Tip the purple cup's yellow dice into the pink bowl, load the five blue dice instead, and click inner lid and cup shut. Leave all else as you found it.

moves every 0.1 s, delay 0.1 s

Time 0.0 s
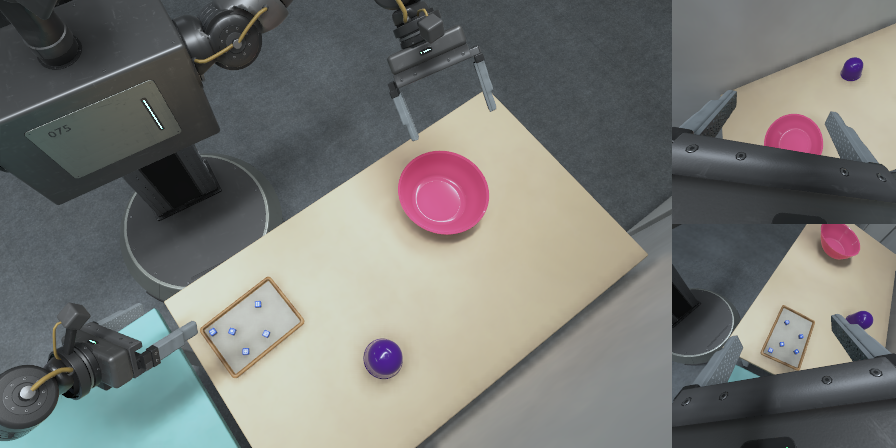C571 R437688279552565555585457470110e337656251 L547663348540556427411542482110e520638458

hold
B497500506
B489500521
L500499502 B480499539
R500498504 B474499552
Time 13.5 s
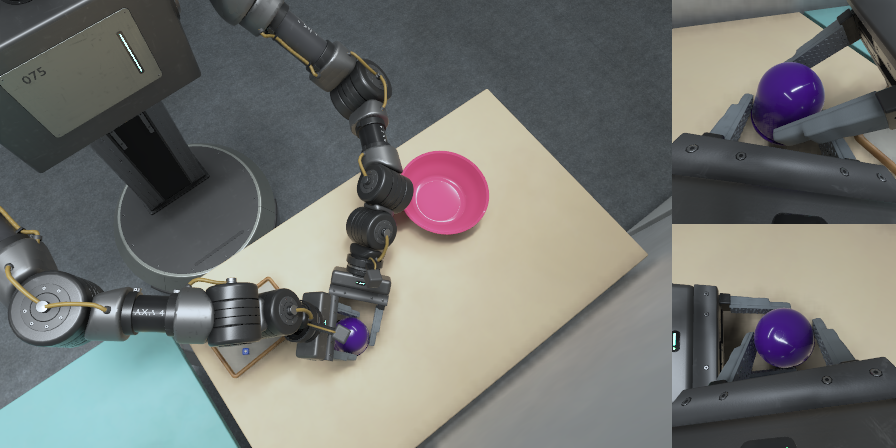C571 R510734277561579494490499400068e407670279 L508739276482544412402500520073e515714399

R500487500
R500480501
R499475498
R498469492500501500500
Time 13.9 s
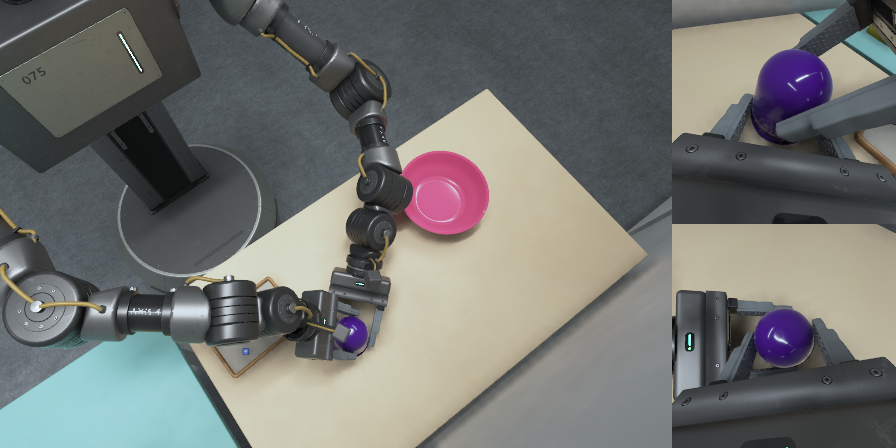C571 R510729277561579494490500400068e406667278 L508739275482543412402500520073e515714398

R492472476500503500500 L500503501
R486484460501505500500
R483501450501507500500
R483516451500507500500
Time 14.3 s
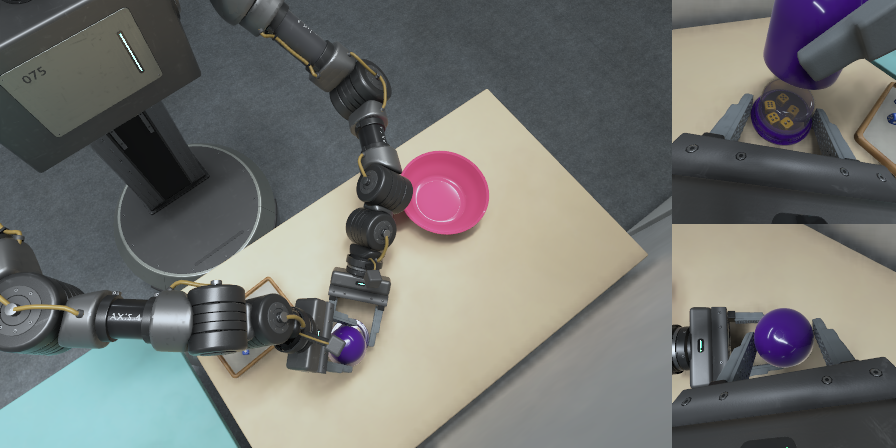C571 R506719266561579491485500401068e402661273 L508739275482543412402500520073e515714399

R485528458499506500500
R488532466500505500500
R493527479500504500500
R497519489
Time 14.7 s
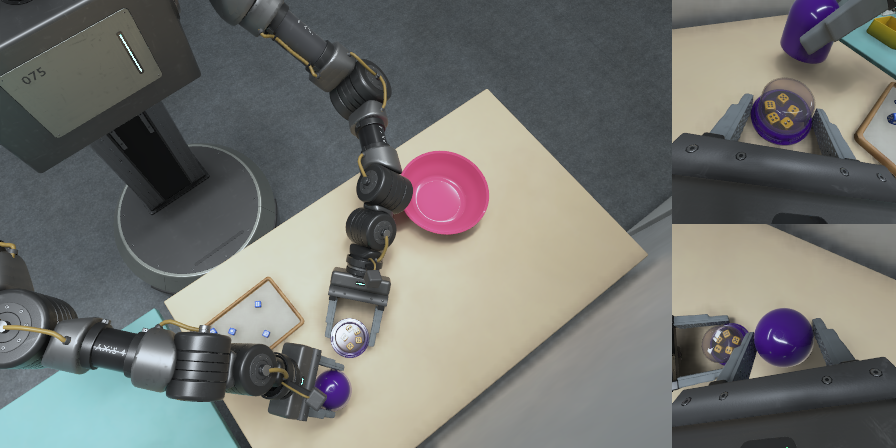C571 R501728251560579487478500402068e399666271 L508739275482543412402500520073e515714399

R499514496
R500512499
R500507500
R500503500
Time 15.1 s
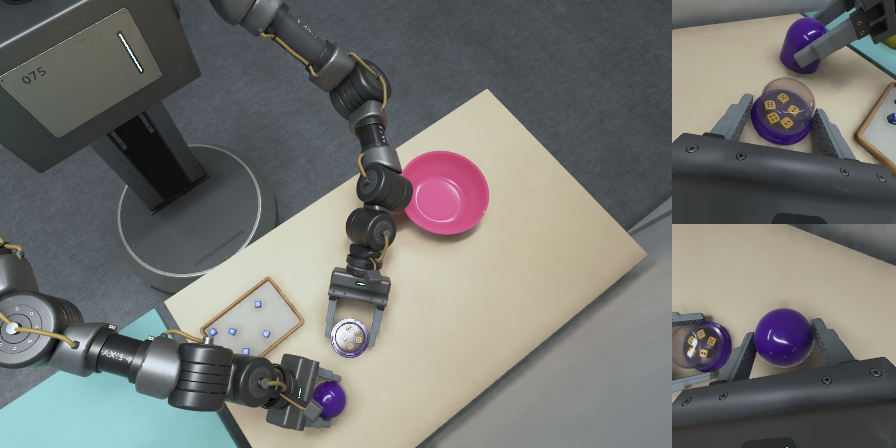C571 R500735248560579485476500403068e399670272 L508739275482543412402500520073e515714399

hold
hold
hold
R500501500500500500518
hold
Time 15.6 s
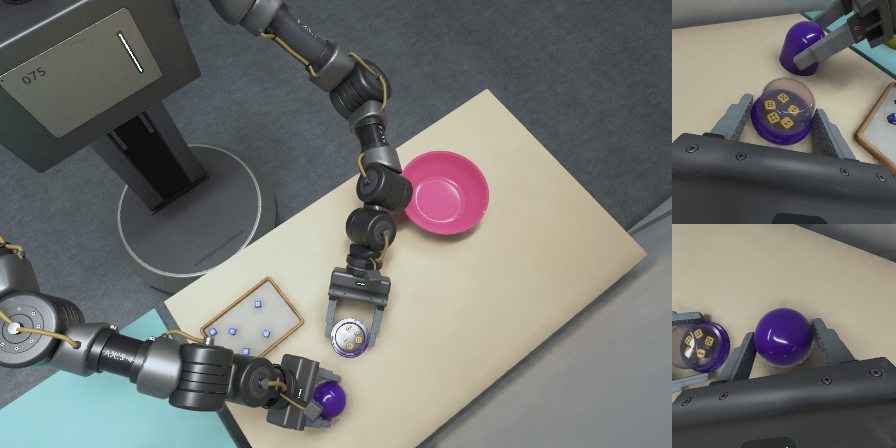C571 R500735248560579485476500403068e399670272 L508739275482543412402500520073e515714399

hold
hold
R500498500
R498493500
